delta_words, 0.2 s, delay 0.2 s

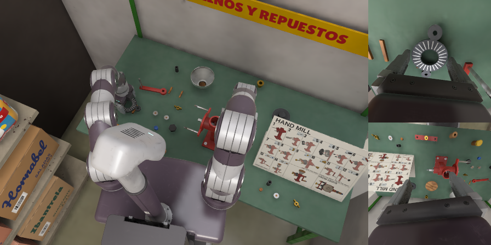R 147 1133 496, 0 100 0, -98 0 17, 94. L -342 1485 773, 0 100 0, 43 0 90, 94. Base. Camera 1515, -4 91 41, 100 4 0

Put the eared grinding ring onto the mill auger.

R right 0 L down 6 tipaway 0 B500500500
